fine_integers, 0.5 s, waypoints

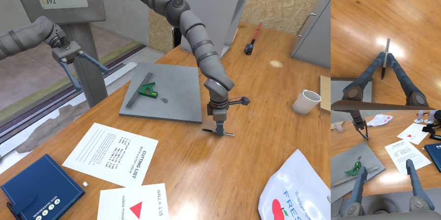R 403 42 178, 69 50 -53, 59 -81 0, 124. L 701 500 16, 15 25 -96, 85 -52 0, 7. Camera 1017 92 600, -63 28 -73, 36 93 5
40261,4153,17849,-23922,-7776,-13242,12377,70098,50028,1560,-25958,-14540,-3864,717

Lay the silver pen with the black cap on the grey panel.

40272,4169,17846,-23920,-7780,-13240,12377,66723,49396,7985,-26252,-14069,-3951,822
